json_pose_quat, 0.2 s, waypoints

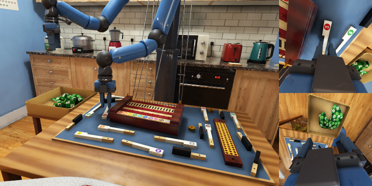R 622 -159 304, 0 0 -100, -50 -87 0, 94. L 508 194 51, 0 0 -100, 76 -65 0, 22. Base. Camera 886 913 401, -60 -73 -33, -78 63 3
{"right": {"position": [0.622, -0.159, 0.304], "rotation": [0.001, 0.966, -0.260, -0.002], "gripper": 0.094}, "left": {"position": [0.508, 0.194, 0.051], "rotation": [0.001, -0.909, -0.416, -0.001], "gripper": 0.022}, "base": [0.000, 0.000, 0.000]}

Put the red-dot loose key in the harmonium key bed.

{"right": {"rotation": [0.002, 0.967, -0.254, 0.000]}, "left": {"position": [0.508, 0.194, 0.042], "rotation": [0.000, -0.910, -0.416, -0.003]}}
